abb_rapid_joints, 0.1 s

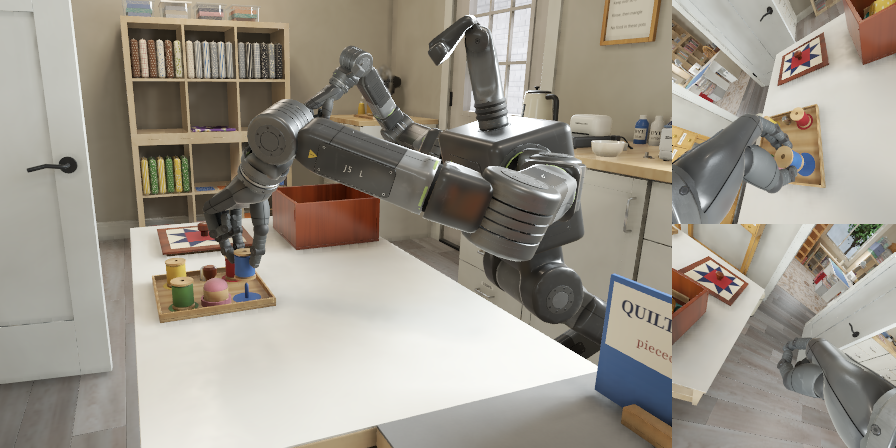R joints 130 86 -65 118 95 -101 31, 401 -395 193, 0 -1 -100, 100 1 0, 0, tips 33 78 94, 29 110 121, 6 40 64, -10 37 59, -22 38 55. L joints 109 52 -74 79 104 -74 -25, 623 268 74, 0 0 -100, -62 79 0, 25, tips 15 -26 124, 24 -65 126, 7 -66 125, -10 -43 56, -22 -42 51. Torso joints 120. Base. Camera 633 1053 328, -18 -95 -25, -98 19 0
T_ROB_R: MoveAbsJ [129.5,86.2,-65.3,117.6,94.7,-100.7,31.1], vmax, fine, tool0;
T_ROB_R: g_MoveTo 0.0;
T_ROB_R: Set_thumb [32.7,78.2,94.5];
T_ROB_R: Set_index [28.5,109.8,121.5];
T_ROB_R: Set_middle [5.5,40.1,64.0];
T_ROB_R: Set_ring [-10.0,37.4,59.1];
T_ROB_R: Set_little [-22.0,37.8,54.6];
T_ROB_L: MoveAbsJ [108.5,52.2,-74.4,78.6,104.0,-74.3,-25.2], vmax, fine, tool0;
T_ROB_L: g_MoveTo 24.6;
T_ROB_L: Set_thumb [15.2,-25.9,124.0];
T_ROB_L: Set_index [24.0,-64.7,125.6];
T_ROB_L: Set_middle [6.8,-66.1,125.0];
T_ROB_L: Set_ring [-9.7,-43.4,55.6];
T_ROB_L: Set_little [-22.1,-42.2,50.7];
Set_torso [120.2];
Set_base [0.0,0.0,0.0];

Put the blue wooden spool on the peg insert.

T_ROB_R: Set_thumb [32.7,78.1,95.3];
T_ROB_R: Set_index [28.6,109.7,121.5];
T_ROB_R: Set_middle [5.5,39.7,64.2];
T_ROB_R: Set_ring [-10.1,37.0,59.5];
T_ROB_R: Set_little [-21.8,37.8,54.7];
T_ROB_L: MoveAbsJ [108.4,52.0,-74.4,78.1,104.3,-74.5,-25.3], vmax, fine, tool0;
T_ROB_L: g_MoveTo 9.9;
T_ROB_L: Set_thumb [16.5,-44.9,118.2];
T_ROB_L: Set_index [22.8,-55.0,122.4];
T_ROB_L: Set_middle [6.2,-56.0,121.3];
T_ROB_L: Set_ring [-9.8,-43.6,55.5];
T_ROB_L: Set_little [-21.7,-42.2,50.7];
Set_base [0.1,0.0,0.0];
